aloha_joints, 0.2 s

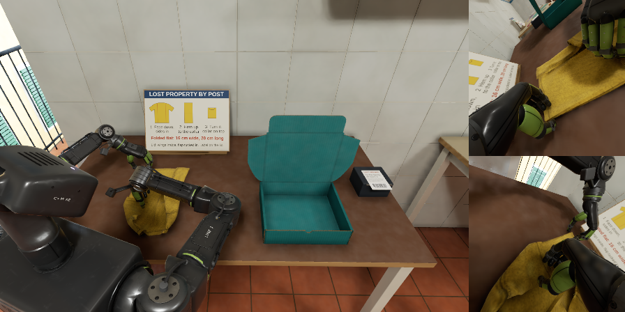R joints 78 2 -84 95 55 -67 40, 412 181 822, 0 1 -100, 58 82 1, 28, tips 15 26 124, 21 68 125, 4 68 125, -13 69 122, -28 71 109. L joints 68 46 -55 61 101 -75 -58, 588 304 821, 3 -5 -100, -43 90 -6, 28, tips 15 -26 124, 21 -68 125, 4 -68 126, -13 -69 122, -28 -71 109. Torso joints 293. Base. Camera -115 -421 1572, 75 29 -60, 36 -93 -1
[1.190, 0.810, -0.965, 1.067, 1.770, -1.317, -1.012, 0.29, 0.015, -0.026, 0.124, 0.021, -0.068, 0.125, 0.004, -0.068, 0.126, -0.013, -0.069, 0.122, -0.028, -0.071, 0.109, 1.360, 0.029, -1.460, 1.651, 0.966, -1.167, 0.703, 0.29, 0.015, 0.026, 0.124, 0.021, 0.068, 0.125, 0.004, 0.068, 0.125, -0.013, 0.069, 0.122, -0.028, 0.071, 0.109, 0.293, 0.000, 0.000, 0.000]

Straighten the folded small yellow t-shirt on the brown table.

[1.193, 0.814, -0.983, 1.066, 1.783, -1.303, -1.018, 0.29, 0.015, -0.025, 0.124, 0.021, -0.068, 0.125, 0.004, -0.069, 0.125, -0.012, -0.069, 0.122, -0.027, -0.071, 0.109, 1.354, 0.027, -1.464, 1.648, 0.959, -1.161, 0.704, 0.29, 0.015, 0.025, 0.124, 0.021, 0.068, 0.125, 0.004, 0.069, 0.125, -0.013, 0.070, 0.122, -0.028, 0.071, 0.109, 0.293, 0.000, 0.000, 0.000]
